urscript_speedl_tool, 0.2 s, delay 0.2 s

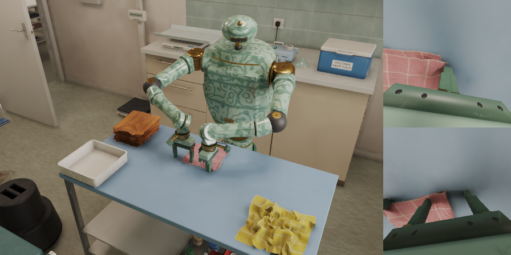R -56 986 1323, 1 100 0, -87 1 49, 81. L 63 987 1231, 0 100 1, -49 1 -87, 0. Base. Camera 1001, -1 52 85, 100 2 0

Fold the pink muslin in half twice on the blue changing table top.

speedl(in_tool([0.012, 0.024, 0.004, 0.00, 0.00, 0.00]), a=5) # right
rq_move(69) # right
speedl(in_tool([0.000, 0.000, 0.000, 0.00, 0.00, 0.00]), a=5) # left
rq_move(255) # left
set_base([0.000, 0.000, 0.00])
